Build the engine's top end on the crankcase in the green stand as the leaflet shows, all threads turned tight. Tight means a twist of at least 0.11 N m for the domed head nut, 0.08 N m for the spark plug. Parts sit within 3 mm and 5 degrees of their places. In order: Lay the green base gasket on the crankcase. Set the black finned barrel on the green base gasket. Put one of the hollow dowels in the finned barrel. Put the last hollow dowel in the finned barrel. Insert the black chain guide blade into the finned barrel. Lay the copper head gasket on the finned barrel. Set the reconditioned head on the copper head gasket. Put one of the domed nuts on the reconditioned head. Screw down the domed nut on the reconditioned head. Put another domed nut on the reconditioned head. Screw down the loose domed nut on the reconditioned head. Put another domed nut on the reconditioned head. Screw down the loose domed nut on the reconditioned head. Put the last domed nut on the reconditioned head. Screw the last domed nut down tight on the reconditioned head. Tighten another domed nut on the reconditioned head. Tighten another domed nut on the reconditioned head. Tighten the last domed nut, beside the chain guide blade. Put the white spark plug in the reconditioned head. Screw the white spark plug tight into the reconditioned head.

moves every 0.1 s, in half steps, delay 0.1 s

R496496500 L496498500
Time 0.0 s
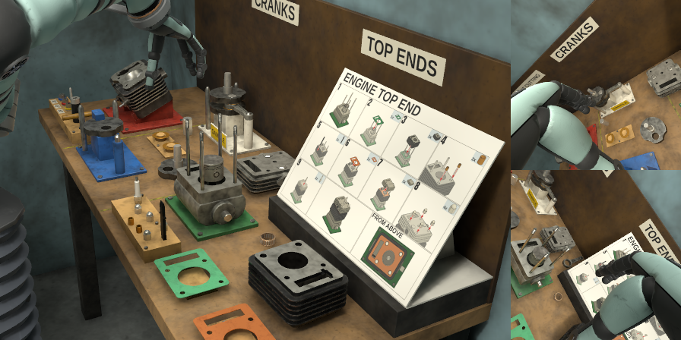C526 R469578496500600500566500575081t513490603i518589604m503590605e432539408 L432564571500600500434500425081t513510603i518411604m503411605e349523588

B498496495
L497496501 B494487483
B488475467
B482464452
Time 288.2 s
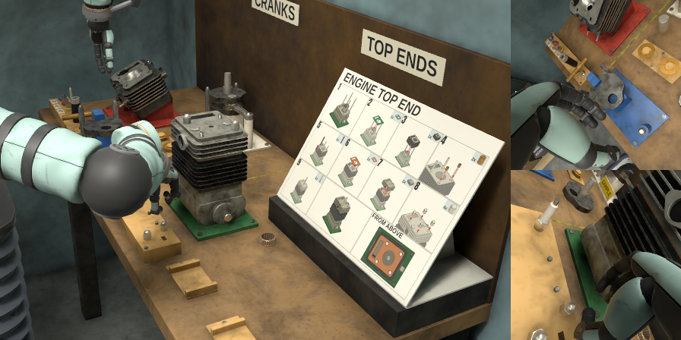C526 R459654523500600500542500591013t514522591i514557591m506536562e457591430 L419606601519591462542458419032t513484605i520439605m505438605e352541623

R497538501500504500500
R497540501
R497536501
R498528499
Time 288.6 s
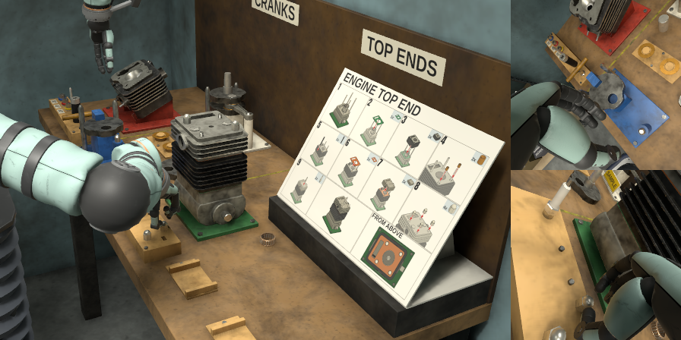C526 R459663523499600500544501590013t514522591i514557591m506536562e456597431 L419606601519591462542458419032t513484605i520439605m505438605e352541623

R498512499
hold
R498498499
Rt501505500i500495500
hold
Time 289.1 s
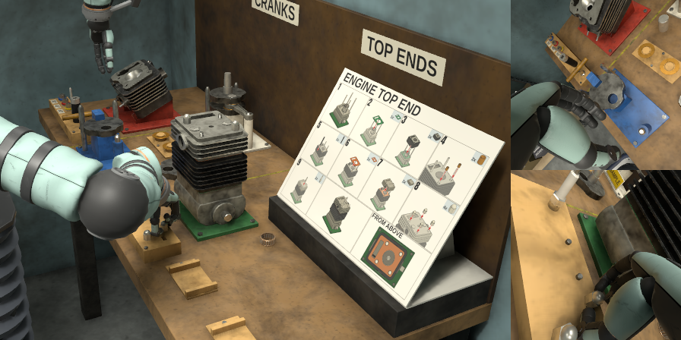C526 R459666523500600500544500590012t514522591i514557591m506536562e455600431 L419606601519591462542458419032t513484605i520439605m505438605e352541623

R498496499i501495500
Ri500495500
Rt500501500i500495500
Rt500497500i500499500
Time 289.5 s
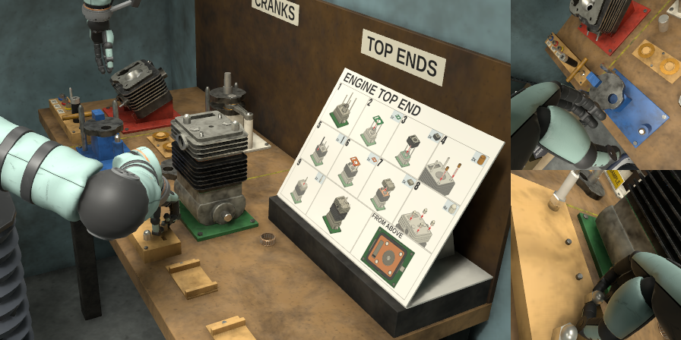C526 R459666523500600500544500590005t515526591i515551592m506536562e455600431 L419606601519591462542458419032t513484605i520439605m505438605e352541623

Rt500500499i500499499m500500499
Rt501504497i501497497m500500497
Ri501496497
Rt501505498i501495498m500500497
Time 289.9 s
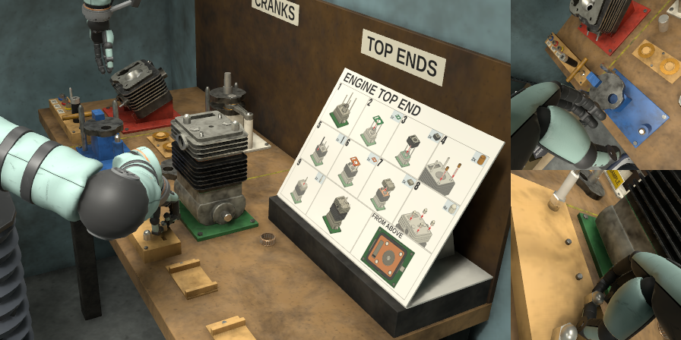C526 R459666523500600500544500590004t515526590i515549591m506536560e455600431 L419606601519591462542458419032t513484605i520439605m505438605e352541623

Rt500504499m500500497
hold
Rt500505499i501495498m500500497
R498484499
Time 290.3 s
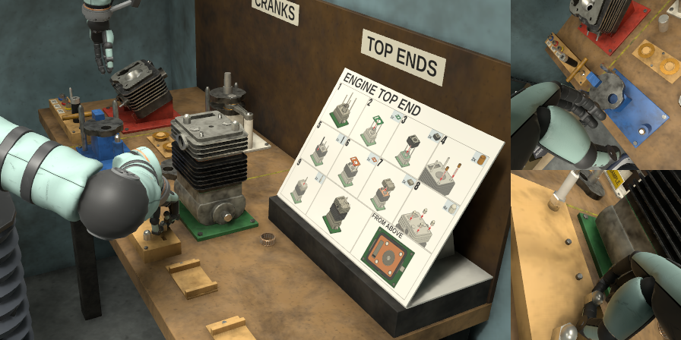C526 R459666523500600500544500590004t515526590i515549591m506536557e455600431 L419606601519591462542458419032t513484605i520439605m505438605e352541623

R498462499
R500444500501492498500m500500498
R501436503501478498500
R502438504500468500500
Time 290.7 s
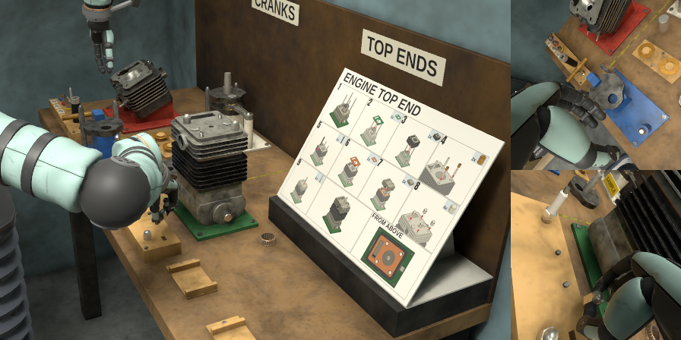C526 R459658523501600500539500592004t515526590i516549591m506536555e456595430 L419606601519591462542458419032t513484605i520439605m505438605e352541623

R505442503499464502500i500494497m500501499
R505444503499464502500
R504446505500464500500
R504446505500464500500
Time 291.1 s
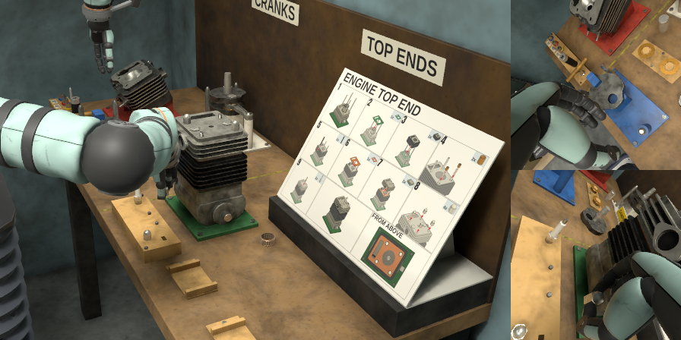C526 R460645524500600500514500599004t515526590i515549591m506537553e458583430 L419606601519591462542458419032t513484605i520439605m505438605e352541623

R505446503500464500500e504462512
R505446503500464500500
R502446504500464500500
R502446504500464500500
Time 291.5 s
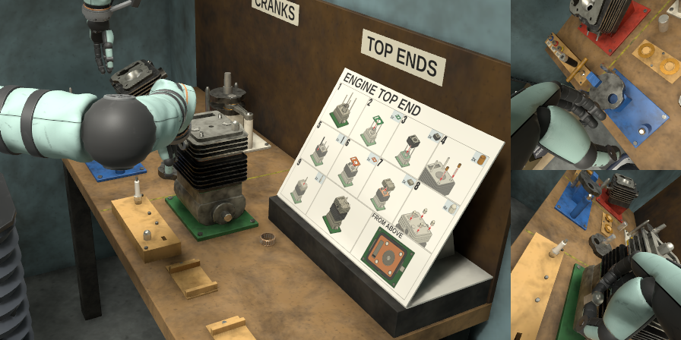C526 R462634525501600500486500599004t515526590i515549591m506537553e459574431 L419606601519591462542458419032t513484605i520439605m505438605e352541623

R502446504500464500500
R502446504500464500500
R504446505500464500500
R507448507499464502500
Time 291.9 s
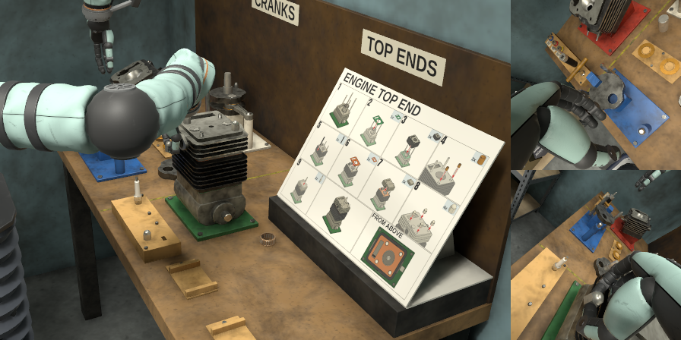C526 R463622526501600500459500591004t515526590i515549591m506537553e460572434 L419606601519591462542458419032t513484605i520439605m505438605e352541623

R512452510499464502500
R518458516500464500500
R524466522500466500500
R531476526500466500500
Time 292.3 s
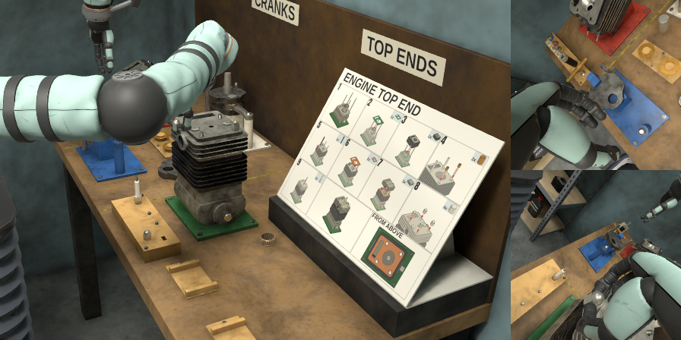C526 R467613529500600500436500577004t515526590i515549591m506537553e461570442 L419606601519591462542458419032t513484605i520439605m505438605e352541623

R536484530501464498500
R534494529501466498500
R530506524498472499500e497524576
R521520516498480499500e496536559
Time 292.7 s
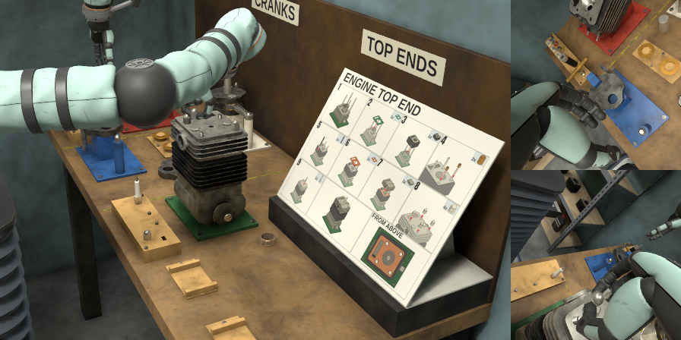C526 R475611536500600501418499557004t515526590i515549591m506537553e462571458 L419606602519591462542458419032t513484605i520439605m505438605e352541623

R507532507e497540531
R500526500e498530511
R498512496e498516503
hold
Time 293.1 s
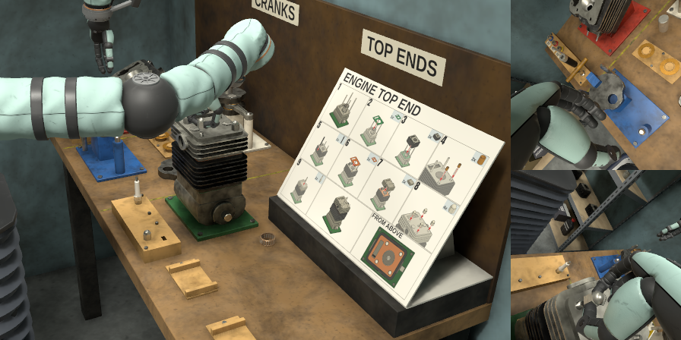C526 R477617537500600500415500552004t515526590i515549591m506537553e462578465 L419606602519591462542458419032t513484605i520439605m505438605e352541623

hold
hold
R498506499500498500500
R497512501
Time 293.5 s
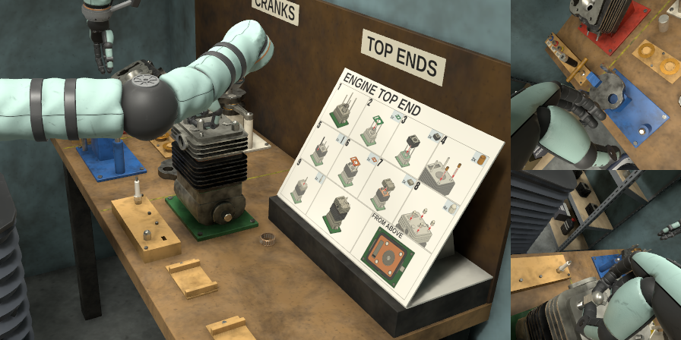C526 R477617537500600500415500552004t515526590i515549591m506537553e462579465 L419606602519591462542458419032t513484605i520439605m505438605e352541623

R497512501
R498508499
hold
hold
